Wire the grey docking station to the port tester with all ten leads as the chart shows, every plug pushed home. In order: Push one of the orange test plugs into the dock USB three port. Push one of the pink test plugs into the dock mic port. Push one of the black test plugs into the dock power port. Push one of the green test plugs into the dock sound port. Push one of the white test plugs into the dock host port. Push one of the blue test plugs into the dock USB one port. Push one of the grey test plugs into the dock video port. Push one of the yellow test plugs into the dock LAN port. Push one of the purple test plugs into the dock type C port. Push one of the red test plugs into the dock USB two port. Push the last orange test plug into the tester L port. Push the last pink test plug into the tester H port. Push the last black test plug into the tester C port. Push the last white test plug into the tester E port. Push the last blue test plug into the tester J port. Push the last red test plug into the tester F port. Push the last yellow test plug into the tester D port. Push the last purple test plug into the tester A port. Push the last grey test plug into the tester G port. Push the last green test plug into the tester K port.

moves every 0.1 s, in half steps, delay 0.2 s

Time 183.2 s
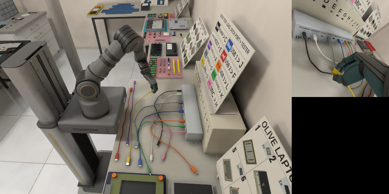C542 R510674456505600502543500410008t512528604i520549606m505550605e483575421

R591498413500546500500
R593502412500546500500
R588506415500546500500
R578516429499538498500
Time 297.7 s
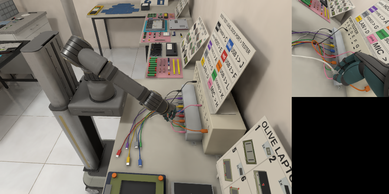C542 R526659389503600496571501570007t512530604i520550605m504549605e445570389

R565482606502456499500
R566486614500458500500
R566494617500456500500
R565498620500458500500
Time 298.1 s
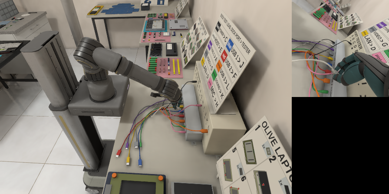C542 R536655405504600498550500587007t512530604i520550605m504549605e455572389

R564502618502458499500
R562504612501458497500
R560510590501466497500
R558516565499476498500
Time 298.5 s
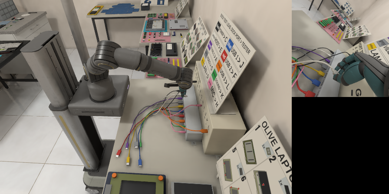C542 R548654425504600499526500597007t512530604i520550605m504549605e470577393

R556524535500486500500
R553528516
R538522504
hold
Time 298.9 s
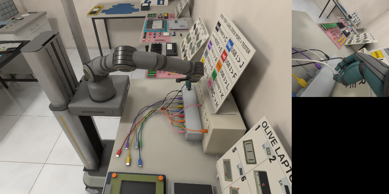C542 R558657438505600499509500600007t512530604i520550605m504549605e484585398

hold
hold
Rt500518492m500490494
R502498499500498500500
